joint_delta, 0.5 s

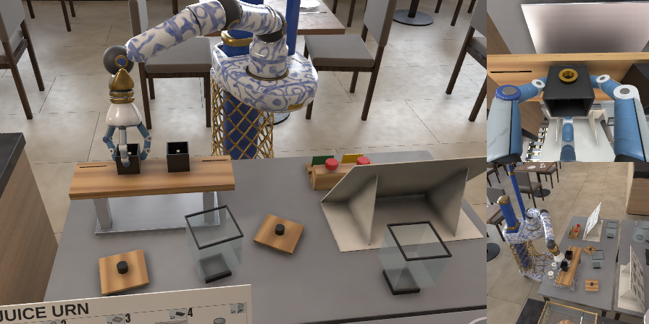R joints 48 62 -38 54 55 65 -130, 419 -578 188, 34 -10 -94, 69 70 18, 58, tips 0 -38 146, 35 20 146, -28 16 145. Torso joints 529. Base. Camera 1359 -664 891, -72 32 -62, 39 92 3

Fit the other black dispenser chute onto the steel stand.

R501502502500499497500485t501517495i481481492m508494497
